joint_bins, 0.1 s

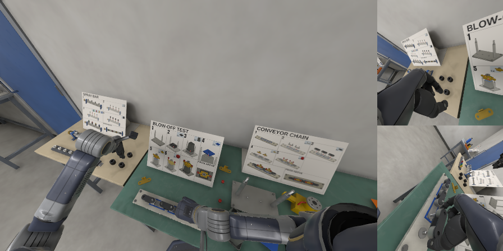R joints 71 39 -145 120 -4 -54 16, 268 -16 63, 24 -10 -97, 40 92 1, 50, tips 15 3 125, 15 91 126, 6 45 63, -10 43 56, -22 42 51. L joints 54 47 -65 112 22 -98 44, 493 261 242, 0 0 -100, -95 -32 0, 8, tips 15 -30 124, 16 -63 125, 7 -43 74, -10 -40 66, -22 -39 60. Torso joints 718. Base. Camera 116 -9 736, 73 -8 -67, -11 -99 0

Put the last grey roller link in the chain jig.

128 128 127 127 127 129 129 93 128 128 128 128 128 128 128 128 128 128 128 128 128 128 128 128 128 128 128 128 128 128 20 128 128 128 128 128 128 128 128 128 128 128 128 128 128 128 128 128 128 128
